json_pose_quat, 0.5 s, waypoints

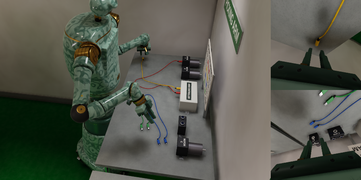R 420 -333 964, 54 -9 -83, 14 99 -2, 29. L 228 527 863, -10 46 -88, -97 -26 -2, 27. Base. Camera 522 -1309 1932, -15 77 -62, 98 19 -1
{"right": {"position": [0.420, -0.333, 0.964], "rotation": [0.287, 0.064, 0.955, -0.028], "gripper": 0.029}, "left": {"position": [0.228, 0.527, 0.863], "rotation": [0.157, -0.771, 0.590, 0.184], "gripper": 0.027}, "base": [0.000, 0.000, 0.000]}

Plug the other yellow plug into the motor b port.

{"left": {"position": [0.227, 0.530, 0.812], "rotation": [0.155, -0.772, 0.588, 0.187]}}
